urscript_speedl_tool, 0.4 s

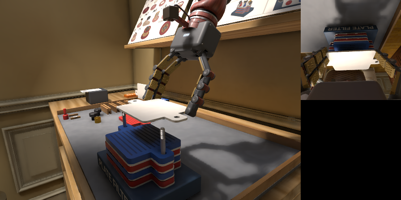R 33 100 373, -42 87 -27, 53 0 -84, 119. Camera 252, -1 23 97, 100 4 0

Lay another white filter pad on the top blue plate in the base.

speedl(in_tool([-0.017, 0.002, 0.014, 0.00, 0.00, 0.00]), a=5)
rq_move(33)
